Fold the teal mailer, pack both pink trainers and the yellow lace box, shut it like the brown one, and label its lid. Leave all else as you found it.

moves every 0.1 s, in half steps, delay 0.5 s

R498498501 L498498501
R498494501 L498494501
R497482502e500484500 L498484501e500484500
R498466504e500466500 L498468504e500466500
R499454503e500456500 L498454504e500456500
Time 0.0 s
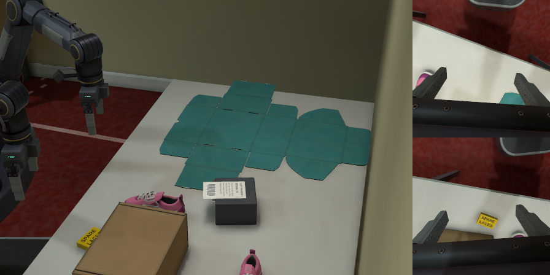C532 R388715544500600500503500600110e314646567 L418719623500600500503500600110e364652679

R498446501e500456500 L498446501e500456500
R498448501e500458500 L498446501e500458500
R498454501e500458500 L498454501e500458500
R498456504e500458500 L497458502e500458500
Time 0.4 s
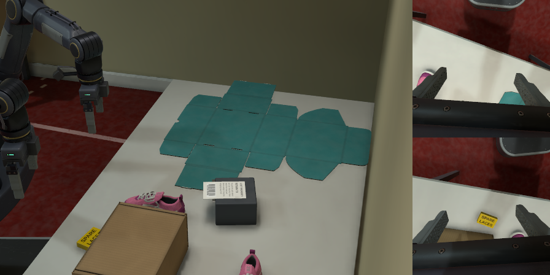C532 R388711544500600500503500600110e314643567 L418715623500600500503500600110e364649679

R498456504e500458500 L497458502e500458500
R497458502e500460500 L499458503e500460500
R498460501e502460499 L499460503e500460500
R498460501e503458501 L498460501e500458500
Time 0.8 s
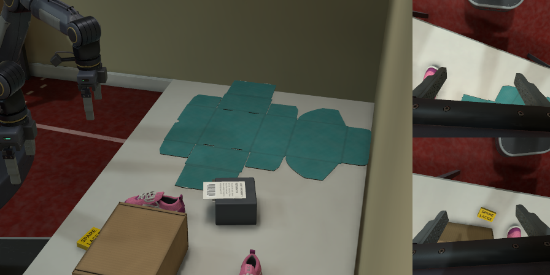C532 R388701544500600500503500600110e314633567 L418704623500600500503500600110e364639679

R498468501e503458501 L497468502e502460499
R498482504e503470501 L497482502e503472501
L499494503e503490501
R498498501
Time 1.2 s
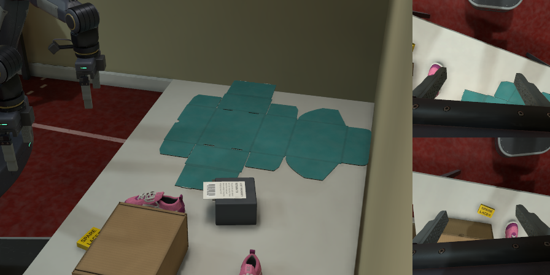C532 R388692544500600500503500600110e313624567 L418695623500600500503500600110e364630679

R498496501
hold
hold
B501502499
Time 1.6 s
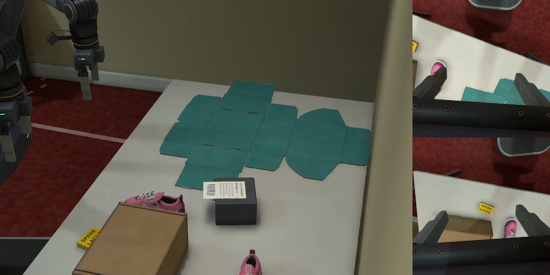C532 R388688545500600500503500600110e314618567 L418691623500600500503500600110e364624679

B505507497
B511514494
B517522491
B522529489
B527536486
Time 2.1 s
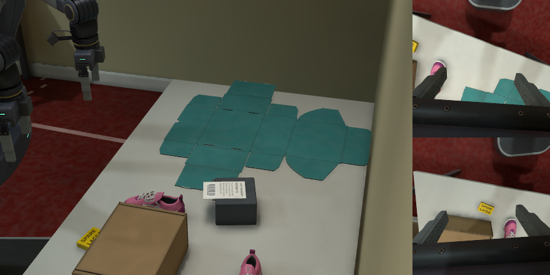C532 R388688544500600500503500600110e314618568 L418691623500600500503500600110e364624679

B530540483
B534545481
B537547480
B540551479
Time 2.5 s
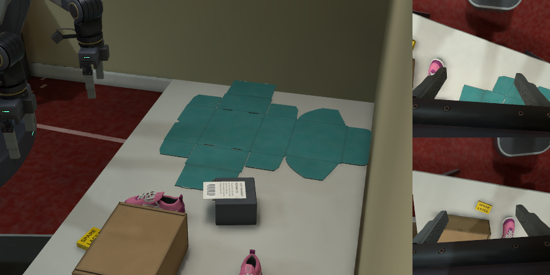C532 R391688550500600500505500600110e319618576 L423691627500600500505500600110e372624687

B542554478
B543556477
B544556477
B543555477
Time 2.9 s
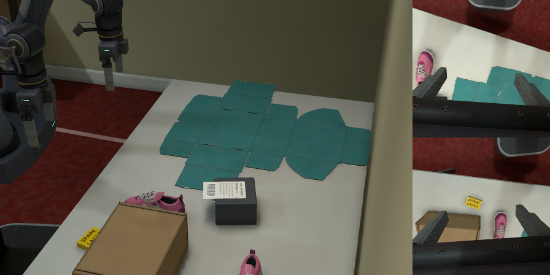C532 R401687563500600500510500599110e330618594 L436691639500600500510500599110e389624701

B541553478
B539551479
B535546481
B532542483
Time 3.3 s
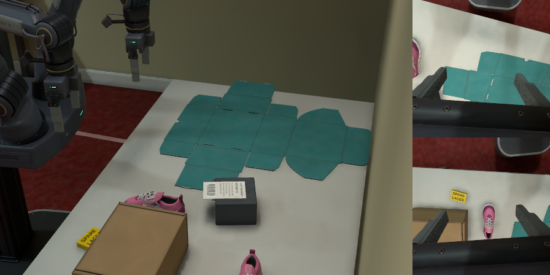C532 R414687580500600500517500599110e346618615 L455691653500600500517500599110e412624718

B528537485
B523530487
B519524489
B513517493
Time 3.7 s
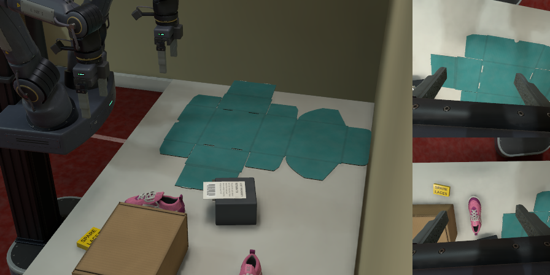C532 R429687595500600500524500597110e362618634 L474691665500600500523500597110e435624733

B508511496
hold
hold
hold
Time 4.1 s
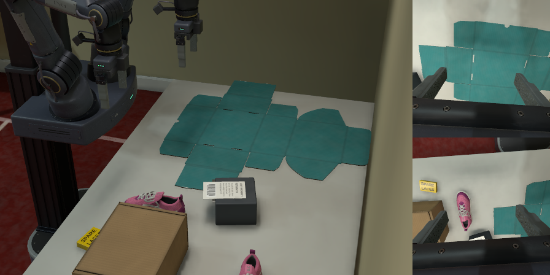C532 R438687605500600500528500596110e372618646 L487691673500600500528500596110e449624741

hold
hold
hold
hold
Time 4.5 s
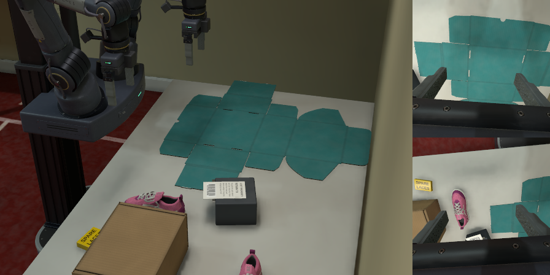C532 R441687607500600500529500596110e375618648 L490691675500600500529500596110e452624743

hold
E512500
E538499
E570499
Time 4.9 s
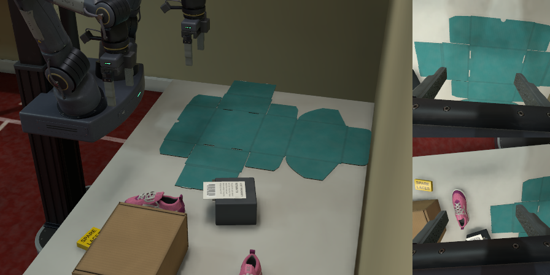C532 R441687606500600500529500596110e375618648 L490691674500600500529500596110e452624743

E595499
E601499
E584499
E552499
hold
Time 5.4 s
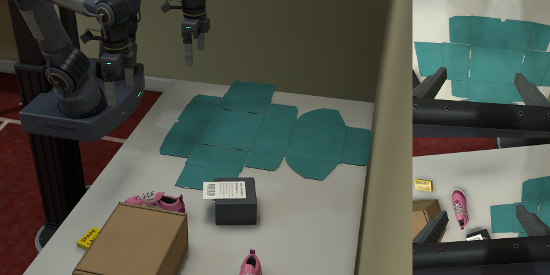C532 R441687607500600500529500596110e375618648 L490691674500600500529500596110e452624743

hold
hold
hold
hold
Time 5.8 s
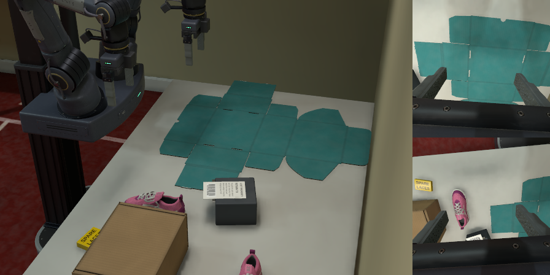C532 R441687607500600500529500596110e375618648 L490691674500600500529500596110e452624743

hold
R512534528500500500460 L499532540498500501460
R527570555502500499460 L502568577498500501460
R533584568502500499460 L503582595498500501460
R529582564 L501578589498500501500
R529584564501500498462 L499578590498500501460
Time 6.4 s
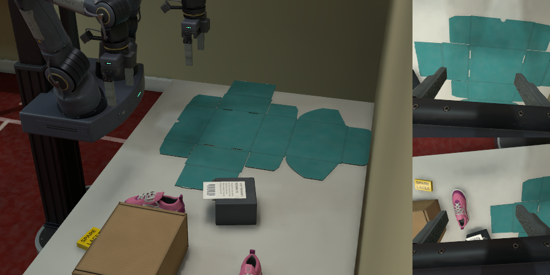C532 R441687607500600500529500596110e375618648 L490691674500600500529500596110e452624743

R529586564503500497500 L500578592498500501471
R531584564 L502580591498500501500
R531582562502500499500 L501578589498500501500
R531584564502500499500 L502580591498500501500
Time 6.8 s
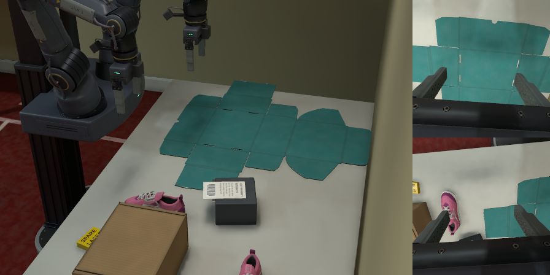C532 R446702617500600501529499596090e379618646 L490705689499600499529501596096e452621755

R532584566504500499500 L502580591498500501500
R531582562 L501578587498500501500
R529584562501500498500 L499578588498500501500
R529582562501500498500 L501578587498500501500
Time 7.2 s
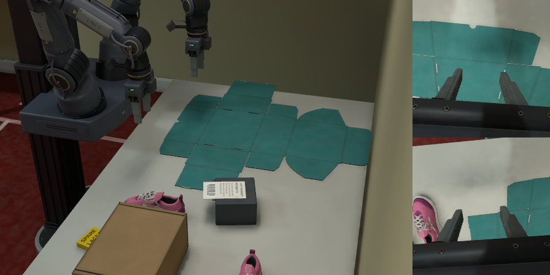C532 R453721630501600503529497596059e391619642 L491723708499600497529503596060e453621763

R528576559 L502572583498500499500
R517546535501500498500 L501544552
R503514512 L497514520500500500500
R496498501502500499500
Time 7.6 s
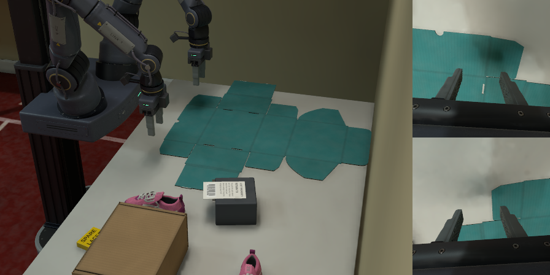C532 R460740644501600504529496596059e411623639 L491740728498600496529505596060e458623768

hold
hold
R499528496 L502526499
R501554496 L502552499
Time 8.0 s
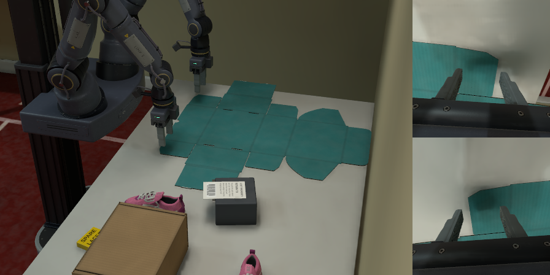C532 R465753654502600505529495596059e424627640 L492753742498600494529506596060e464626771

R501552496 L502552501
R499532498 L501534502
R496520501 L496520501
R497514503 L498514501
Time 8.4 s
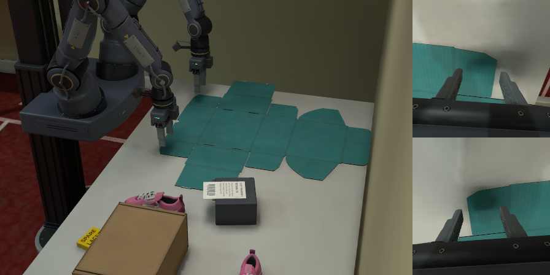C532 R465753654502600506529494596059e426629640 L492753742498600494529506596060e466627770

R499514502 L498512501
R499514502502500499500 L498514501498500501500
hold
hold
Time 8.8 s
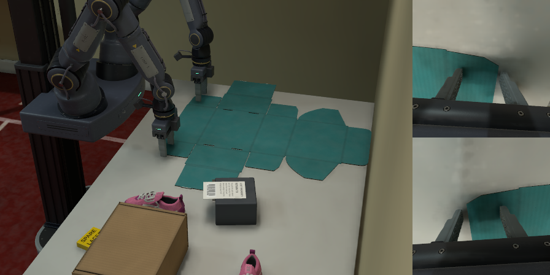C532 R465763653502600506529494596059e434633640 L492763742498600494529506596060e472632766

R499508504 L498506501
R500502506 L496502499
R502502514 L494500493
R504502520 L492500488
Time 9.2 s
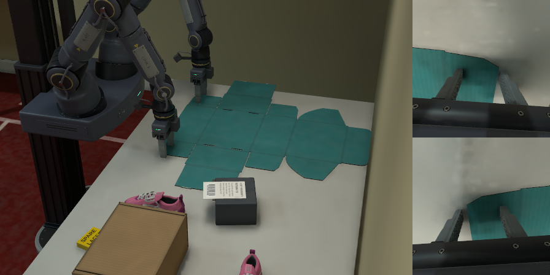C532 R465763653502600504529496596059e435633641 L493763742499600496529504596059e472632764

R504500520 L492500488
L495500491
R500496508 L496494493
R500490508 L496488493
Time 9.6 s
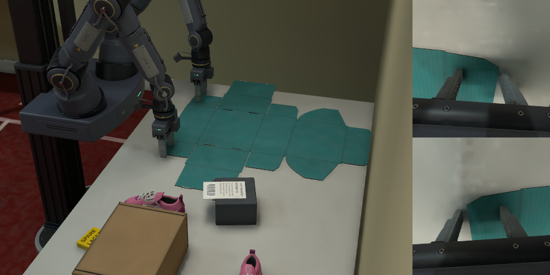C532 R466763653501600504529496596060e434633642 L492763742499600495529505596060e472632765

R500480508506500498500 L496480493494500502500
R501472510510500497500 L495472491490502503500
R502464514510500497500 L494466487490502501500
R503458518509500495500 L493460483490500501500
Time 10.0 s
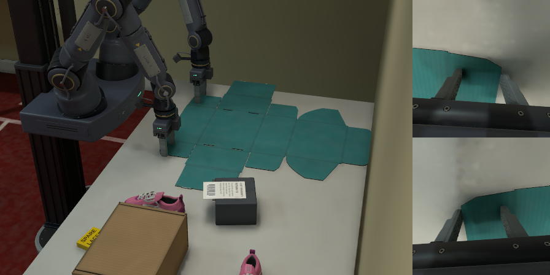C532 R466763655501600504529495596061e435633642 L492763740499600495529505596061e471632764

R507458523509500495500 L491458478490500503500
R508460527510500497500 L490460474490500503500
R509464531510500497500 L489464470490500503500
R509470531512500497500 L490470472488502503500
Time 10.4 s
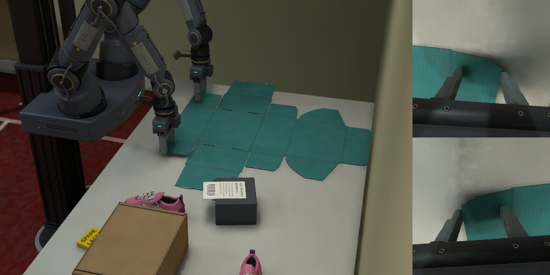C532 R466759655502600508529492595061e429630640 L492759740498600492529508595061e468629769

R501482510523498493500 L496482493477502507500
R492498481536498489500 L504498520464500511500
R487516462544500487500e462538413 L509516539458500512500e523536591
R485530456545500484500 L511528545456500513500e535552592
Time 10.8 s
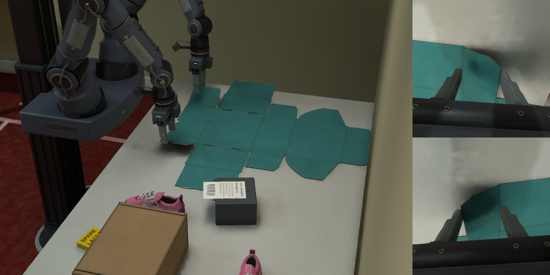C532 R467750658504599512530488595061e422627639 L491750737497599488528513595061e463625774

R490544465542500486500 L510544535458500512500e547568588
R494548479534500488500 L506548521463500509500e546574578
R496532493521500492500 L500532508478500504500
R498512507 L497512497492500502500
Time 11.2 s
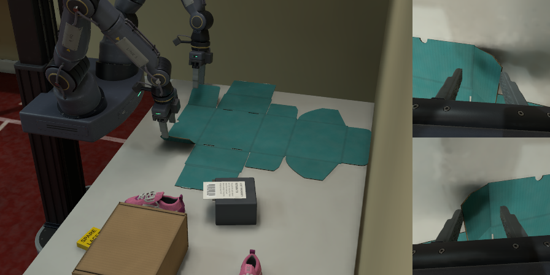C532 R467747658508595530528469591059e415631627 L491748737491595470528531591060e464629788

R502500520502500499500 L490500482496500501500
R507494529504500499500 L490494474496500501500
R507482523512500497500 L491484478488500503500
R502476514517500495500 L494476485483500505500
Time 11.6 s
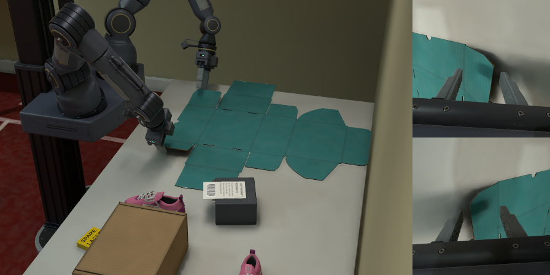C532 R465757651517582555524442578059e411645610 L493757744483582445524558578060e472642803

R501478510517500495500 L495478491485500505500
R500488508512500497500 L497486490488500503500
R500494506506500498500
hold
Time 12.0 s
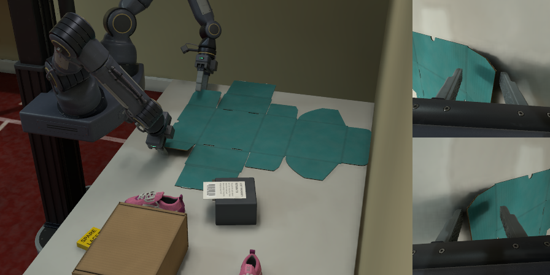C532 R466756656518579558523439576059e412646609 L492756739482579442523561576060e473643804

hold
hold
hold
hold
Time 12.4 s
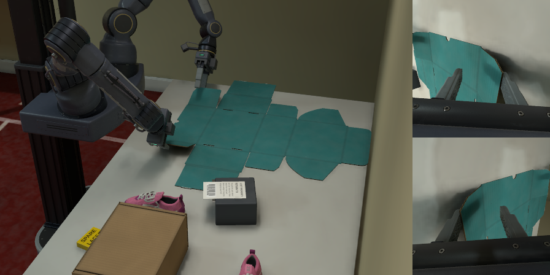C532 R467753658520572566521431569059e409648607 L491753737480572434521569569060e473645807

R496500501 L496498501
hold
R496498501 L496500501
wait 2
R500500500500500500460 L498498501500500500460
R500500500500500500460 L498498501500500500460
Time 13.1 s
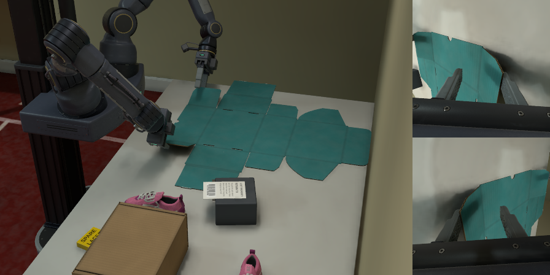C532 R467753658520572566521431569059e409648607 L491753737480572434521569569060e473645807

R498498501500500500460 L498498501500500500460
L498498501500500500460
R499498502500500500460 L498500499500500500460
R499500502500500500467
hold
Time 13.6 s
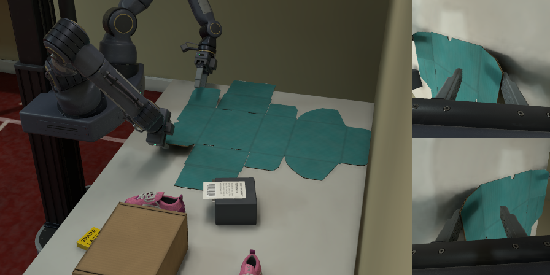C532 R467753658520572566521431569059e409648607 L491753737480572434521569569060e473645807

L498498501
hold
hold
R498498499502500499500 L500498500498500501500
